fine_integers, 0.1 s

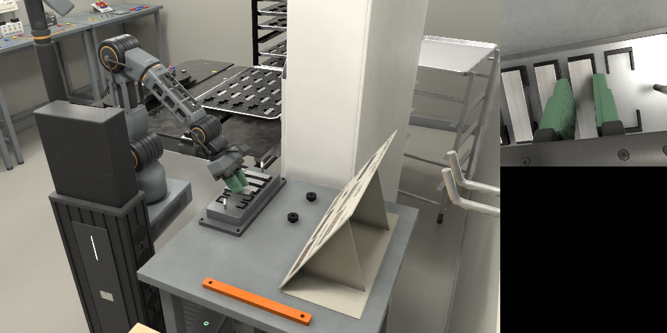R 11 -369 982, -6 -54 -84, -99 11 0, 21. Base. Camera -981 -821 1660, 80 34 -49, 37 -93 -3
1099,-36943,98247,17826,-19884,5204,2066,0,0,0

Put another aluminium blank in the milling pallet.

1017,-37043,98261,18013,-20110,4985,965,-3,-3,5
